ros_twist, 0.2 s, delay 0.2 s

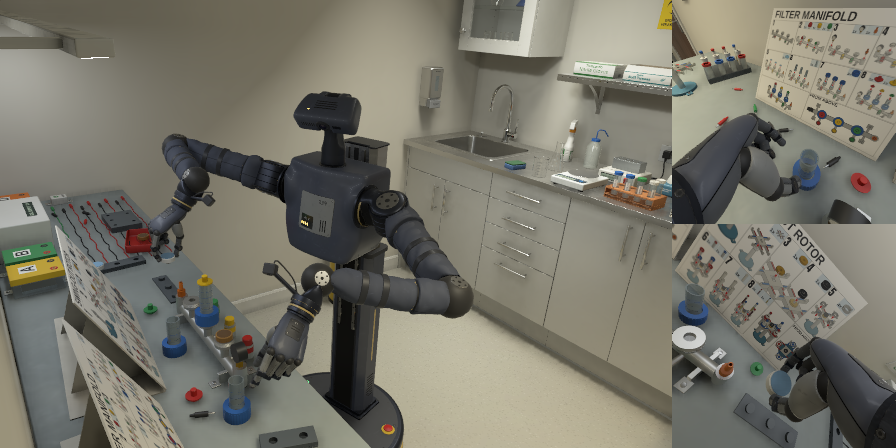R 470 -235 150, 1 -1 -100, 99 -16 1, 21, tips 15 22 124, 16 71 125, 6 45 63, -10 42 56, -22 41 51. L 622 279 114, 35 -42 -84, -77 -64 0, 32, tips 15 -15 124, 15 -79 126, 7 -43 74, -10 -40 66, -21 -39 59. Base. Camera 1217 929 793, -73 -57 -38, -63 78 4

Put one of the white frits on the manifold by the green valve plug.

right_twist: {linear: {x: 0.055, y: 0.232, z: 0.000}, angular: {x: -0.02, y: 0.01, z: 0.10}}
right_gripper: {position: 0.006}
right_thumb: {thumb_x: 0.005, thumb_y: -0.003, thumb_z: -0.001}
right_index: {index_x: 0.000, index_y: 0.000, index_z: 0.000}
right_middle: {middle_x: 0.000, middle_y: 0.000, middle_z: 0.000}
right_ring: {ring_x: 0.002, ring_y: 0.007, ring_z: -0.008}
right_little: {little_x: -0.004, little_y: 0.009, little_z: -0.003}
left_twist: {linear: {x: 0.000, y: 0.000, z: 0.000}, angular: {x: 0.00, y: 0.00, z: 0.00}}
left_gripper: {position: 0.032}
left_thumb: {thumb_x: 0.000, thumb_y: 0.000, thumb_z: 0.000}
left_index: {index_x: 0.000, index_y: 0.000, index_z: 0.000}
left_middle: {middle_x: 0.000, middle_y: 0.000, middle_z: 0.000}
left_ring: {ring_x: 0.000, ring_y: 0.000, ring_z: 0.000}
left_little: {little_x: 0.000, little_y: 0.000, little_z: 0.000}
cmd_vel: {linear: {x: 0.000, y: 0.000}, angular: {z: 0.00}}
